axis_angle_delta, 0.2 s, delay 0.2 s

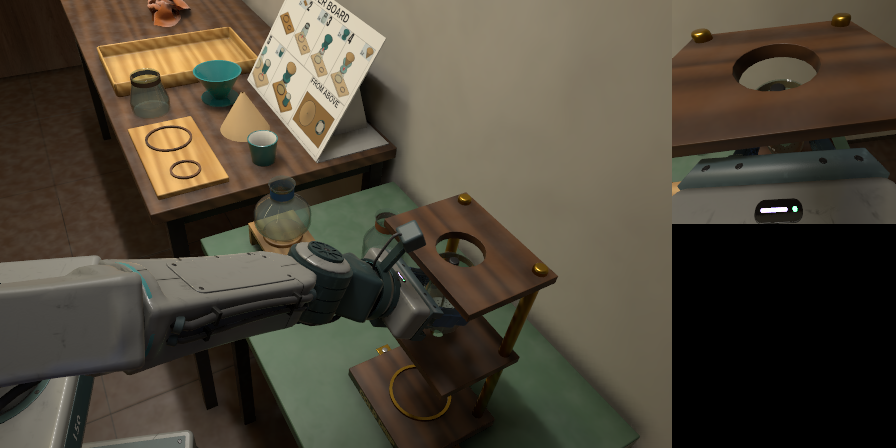R 666 -40 969, 84 22 -50, 26 -96 1, 57. Base. Camera 421 -467 1507, 15 73 -67, 99 -16 5

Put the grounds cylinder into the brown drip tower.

position: 0.1 0.0 -2.7; rotation: 0.23 -0.96 -0.14 0.1; gripper: 4.8
base: 0.0 0.0 0.0
